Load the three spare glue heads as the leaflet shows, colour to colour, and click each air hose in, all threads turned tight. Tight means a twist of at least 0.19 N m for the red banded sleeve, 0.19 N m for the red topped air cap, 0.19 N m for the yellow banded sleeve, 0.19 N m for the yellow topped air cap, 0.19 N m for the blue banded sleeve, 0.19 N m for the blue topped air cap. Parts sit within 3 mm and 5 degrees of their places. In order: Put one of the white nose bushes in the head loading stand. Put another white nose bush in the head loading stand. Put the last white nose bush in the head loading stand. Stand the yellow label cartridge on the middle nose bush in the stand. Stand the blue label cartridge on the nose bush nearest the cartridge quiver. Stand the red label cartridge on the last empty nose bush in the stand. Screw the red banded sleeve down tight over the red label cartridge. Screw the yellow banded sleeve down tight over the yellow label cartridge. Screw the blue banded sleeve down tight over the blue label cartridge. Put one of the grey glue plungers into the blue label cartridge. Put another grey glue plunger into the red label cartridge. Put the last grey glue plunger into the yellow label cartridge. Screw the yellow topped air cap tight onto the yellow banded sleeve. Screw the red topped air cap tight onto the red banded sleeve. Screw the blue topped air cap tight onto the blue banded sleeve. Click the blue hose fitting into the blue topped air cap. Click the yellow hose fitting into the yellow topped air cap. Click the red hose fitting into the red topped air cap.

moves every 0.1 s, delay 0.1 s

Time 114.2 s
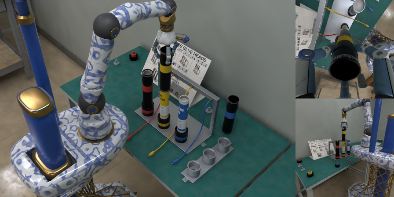C542 R521736584501600500423501436051t500466646i529517646m472517646e465661525

R500536499
R500542499
R500543500
R500544500t500531485m536479478
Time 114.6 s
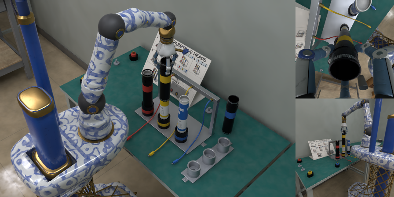C542 R521753584500600500423500436051t500466646i529517646m472517646e469662526

R500544500
R500542500501500499500
R500539500
R500532500
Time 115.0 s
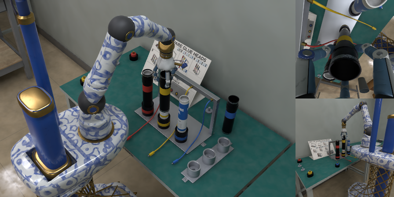C542 R521772584501600501423501436051t500466646i529517646m472517646e478665529

R500523500
R500514499
R499506499
hold
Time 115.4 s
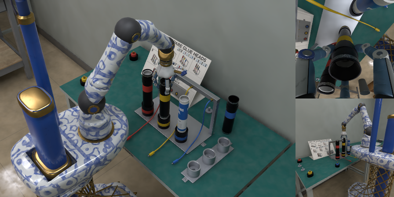C542 R521782584501600501423501436051t500466646i529517646m472517646e483668531

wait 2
R500499500
R500501501
R500503501499500501500
R500504501
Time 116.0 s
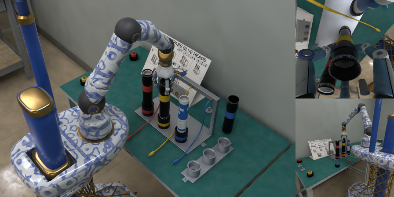C542 R521782584501600501423501436051t500466646i529517646m472517646e483669531

R500504500m535478479
R499504499
R500505499
R500505500
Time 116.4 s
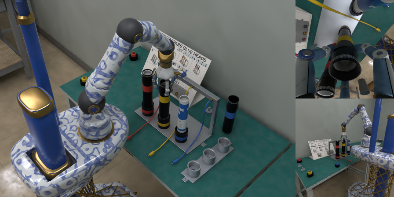C542 R521784584500600500423500436051t500466646i529517646m472517646e485670532

R500505500
R500504500
R500499500
hold
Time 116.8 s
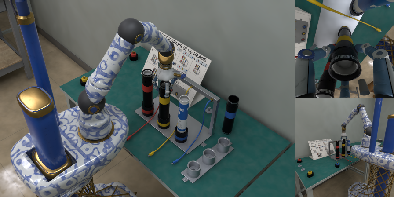C542 R521786584500600500423500436051t500466645i529517646m472517646e486670533

hold
hold
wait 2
R500500501500505499500
R500501501500513499500
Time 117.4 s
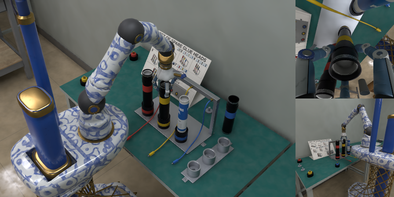C542 R521786584500600500423500436051t500466645i529517646m472517646e486670533

R500501501500524500500
R500501500500534500500
R500501500500545500500
R500501500500551500500
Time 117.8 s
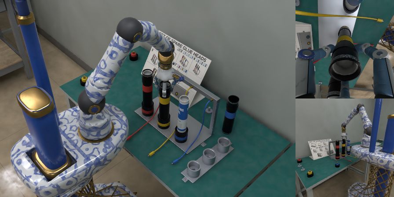C542 R521786584501600500406500465051t500466645i529517646m472517646e484670534

R500501501500555499500
R500501500500556499500
R499500500500555500500
R499500500500555500500
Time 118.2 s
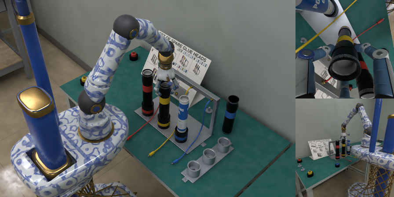C542 R521786584501600500409501541051t500466646i530516646m472517646e481669538

R499500500500554499500i462477476m534478479
R499500500500555499500
R499500500500554500500
R499500501500555500500
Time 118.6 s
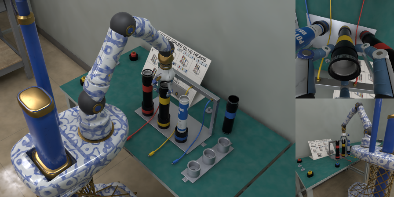C542 R521786584501600500467500594051t500466646i529516646m472516646e477669542

R499500501500555500500
R499500501500554500500
R499500500500554500500
R499500501500554499500
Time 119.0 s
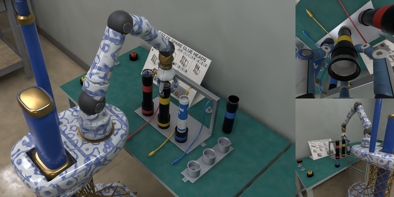C542 R521786584500600500546500589051t500466646i528517646m471515646e475669545

R499500501500555499500
R499500501500555500500
R499500501500555500500e490502513
R499500501500554500500
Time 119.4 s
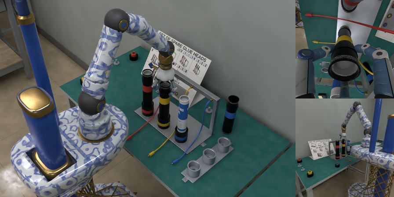C542 R521786584501600500596499528051t500466645i528517646m471516646e471669549

R499499501500555500500
R499499501500554500500
R499499501500554500500
R499499501500555499500
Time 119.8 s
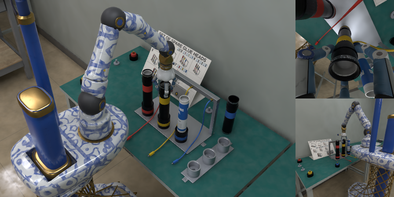C542 R521786584500600500586500450051t500466645i528517646m471516646e468670554

R499499501500554499500i464475476m536479479
R499499502500554500500
R500499502500555500500
R500499501500554500500
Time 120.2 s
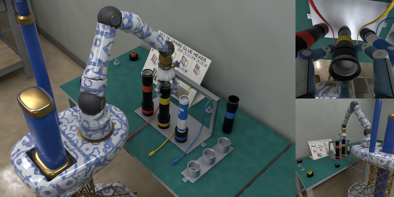C542 R521786584500600500523500403051t500466645i529517646m472517646e464672559

R500499501500555500500
R500499501500553499500
R500499501500548499500
R500499501500539500500
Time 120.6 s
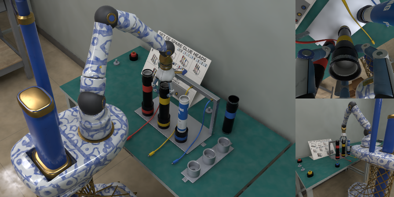C542 R521787584500600500446500416051t500466645i529517646m472517646e459674564

R500499501500523500500
hold
hold
hold
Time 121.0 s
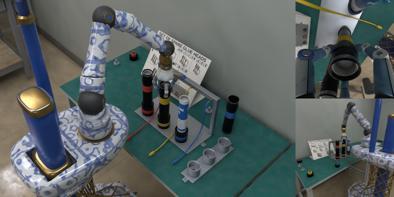C542 R521787584500600500418500442051t500466645i529517646m472517646e457676567

R500500501t500517494i479486491m519488492
Rt500499500i499500500m501500500
R500501501i501500500m499500500
R500502501500497500500t500499500i501500500m499500500
R500502500500484500500t500499500i501500500m499500500
R500501500500468500500t500497500i501500500m498501500
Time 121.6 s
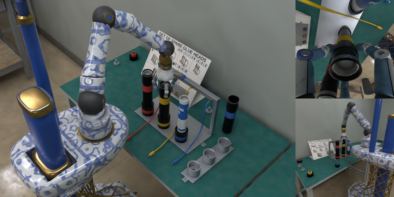C542 R521787584500600500421500439056t500464645i532519647m470517646e457676567

R500500500500456500500t500495501i503501500m494503500
R500499500500448500500i504502500
R500499500500445500500
R500500499500445500500i501501500
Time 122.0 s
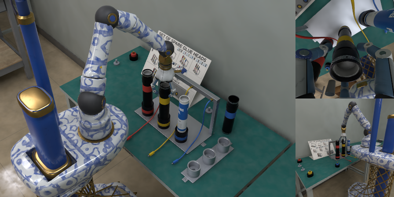C542 R521787585501600500477500403065t500460646i535520647m465520646e461674563

R500500499500445501500
R500500500500445501500
R501499500500445500500
R500499500500445500500
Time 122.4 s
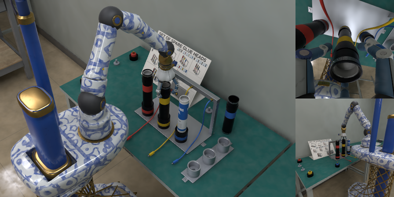C542 R521787585501600500556499417066t500459646i536521647m464520646e465671557

R500500500500445501500
R500500500500445501500
R500500500500445501500
R500500500500445500500
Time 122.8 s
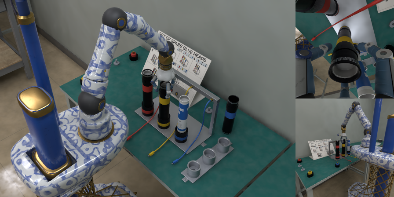C542 R521787584501600500599499484066t500459646i536521647m464520646e469670552

R500499500500445500500
R500499499500445501500e506499493
R500500499500444501500
R500500500500445501500
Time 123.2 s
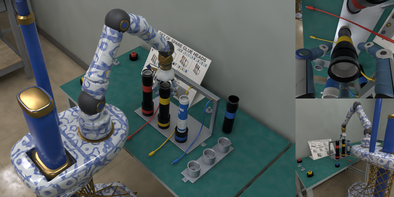C542 R521787584501600500579499561066t500459646i536521647m464520646e472669548

R500500500500445500500
R500500500500445500500
R500500500500445500500
R500500500499445500500
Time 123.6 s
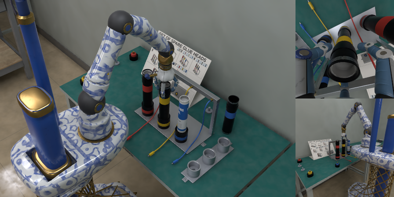C542 R521787584501600500509500600066t500459646i536521647m464520646e476669544

R500500500499445500500
R500500500500445501500
R500500500500445501500
R500500499500445500500
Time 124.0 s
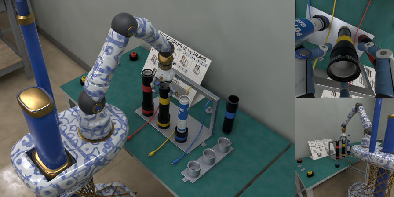C542 R521787585501600500441500581066t500459646i536521647m464520646e479669541

R500499500500445500500
R500499500500445500500
R500500500500445500500
R500500500500446500500
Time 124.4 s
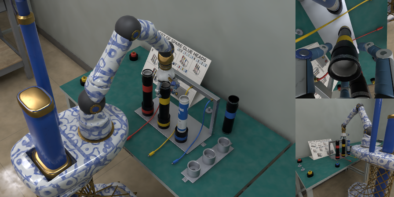C542 R521787584501600500400501502066t500459646i536521647m464520646e483670537

R500500500500452501500
R500500500500461500500
R500500500500477500500
R500500500500492500500
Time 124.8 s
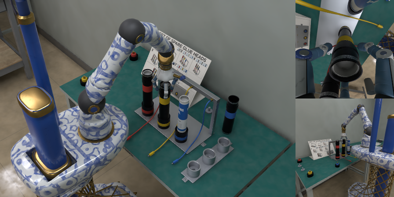C542 R521787585501600500419501441066t500459646i536521647m464520646e486671533

hold
hold
Rt500502500i498498500m502499500
Rt500505500i496497500m504498500
Ri496497500
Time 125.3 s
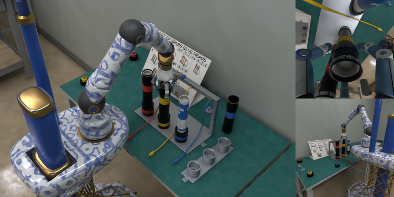C542 R521787585501600500421501439064t500460646i535520647m465520646e487671532

Rt500505500i495498500m504498500
Rt500505500i499500500m504498500
Rt500505500m504498500
Rt500499500m504498500
Rt500506498i491495497m507496498
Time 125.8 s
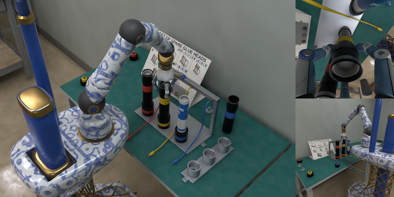C542 R521787585501600500421501439056t500466647i533519647m469518646e487671532

Rt500519493i475486490m522487491
Rt500530487i463479480m534480480
R500499499500501500500t500532485i461477477m537478477
R500500499500506500500
R500500500500513500500m536479477
R500500500500523500500
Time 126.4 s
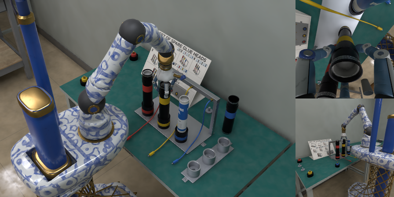C542 R521787585501600500419501442051t500468646i530518646m472516646e487671533

R500500500500533500500
R499500499500543500500
R499500499500550500500
R499500500500553500500
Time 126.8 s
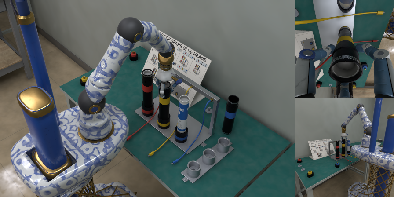C542 R521787585501600500401501484050t500468646i530518646m472516646e485670535

R499499500500553500500
R499499500500552500500
R498499500500553500500
R498499500500553499500
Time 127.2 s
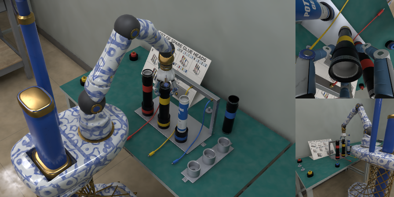C542 R521787584500600500419500558050t500467646i530518646m472516646e481670539

R498499500500554499500i463476478m537480478
R498499501500553500500
R498499501500552500500
R498499501500552500500e489500511
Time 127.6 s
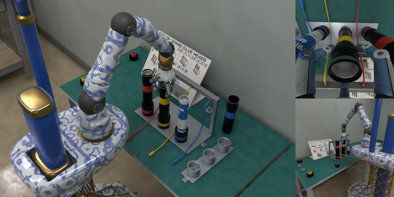C542 R521788584500600500485500599050t500467646i530518646m472515646e478669542

R498499502501553499500
R498499502500553499500
R499499502500552500500
R499499502500552500500
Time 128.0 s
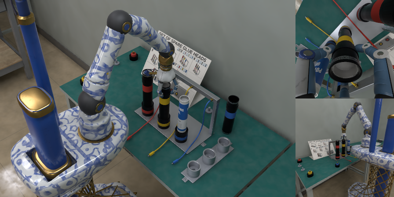C542 R521788584500600500560500580050t500467646i530518646m471515646e474669547

R499499502500553499500
R499499502500553499500
R499499503500553499500i464475478m537480477
R500499503500553500500
